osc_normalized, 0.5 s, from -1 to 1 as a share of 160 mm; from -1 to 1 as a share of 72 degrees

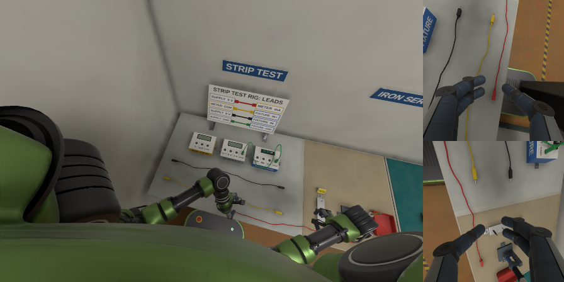R 263 -432 172, 36 1 -93, 93 -3 36, 28, tips 0 -23 146, 12 22 146, -12 22 146. L 224 -60 144, 8 -41 -91, -99 -10 -4, 28, tips 0 23 145, 12 -22 147, -12 -22 147. Base. Camera 92 16 1034, 44 12 -89, 26 -97 0

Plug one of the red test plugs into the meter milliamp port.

[-0.184, -0.168, -0.297, 0.002, 0.194, 0.016, 0.56, 0.000, 0.000, 0.000, 0.000, 0.000, 0.000, 0.000, 0.000, 0.000, -0.062, 0.131, -0.444, 0.255, 0.010, -0.033, 0.56, 0.000, 0.000, 0.000, 0.000, 0.000, 0.000, 0.000, 0.000, 0.000, 0.000, 0.000, 0.000]
